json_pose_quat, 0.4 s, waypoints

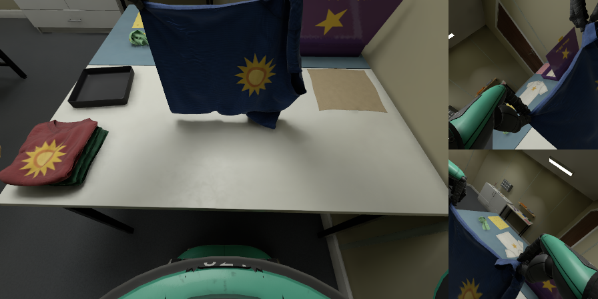R 575 -116 1182, 37 13 -92, 87 31 39, 0, tips 14 39 124, 21 52 126, 4 51 125, -12 47 122, -28 49 109. L 591 174 1138, 34 -15 -93, -85 38 -38, 0, tips 16 -38 125, 22 -49 125, 8 -47 126, -13 -47 122, -27 -49 110. Base. Head 0 51. Camera 121 0 1298, 54 0 -84, 0 -100 0
{"right": {"position": [0.575, -0.116, 1.182], "rotation": [0.115, 0.565, 0.801, 0.163], "gripper": 0.000, "thumb": [0.014, 0.039, 0.124], "index": [0.021, 0.052, 0.126], "middle": [0.004, 0.051, 0.125], "ring": [-0.012, 0.047, 0.122], "little": [-0.028, 0.049, 0.109]}, "left": {"position": [0.591, 0.174, 1.138], "rotation": [0.104, -0.533, 0.824, -0.160], "gripper": 0.000, "thumb": [0.016, -0.038, 0.125], "index": [0.022, -0.049, 0.125], "middle": [0.008, -0.047, 0.126], "ring": [-0.013, -0.047, 0.122], "little": [-0.027, -0.049, 0.110]}, "base": [0.000, 0.000, 0.000], "head": [0.001, 0.892]}

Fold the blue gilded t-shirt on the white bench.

{"right": {"position": [0.612, -0.119, 1.223], "rotation": [0.115, 0.565, 0.800, 0.167], "thumb": [0.019, 0.070, 0.109], "index": [0.019, 0.032, 0.117], "middle": [0.005, 0.042, 0.121], "ring": [-0.012, 0.048, 0.122]}, "left": {"position": [0.620, 0.171, 1.178], "rotation": [0.108, -0.534, 0.822, -0.165], "thumb": [0.019, -0.072, 0.109], "index": [0.018, -0.030, 0.117], "middle": [0.005, -0.039, 0.121], "ring": [-0.013, -0.048, 0.122]}}
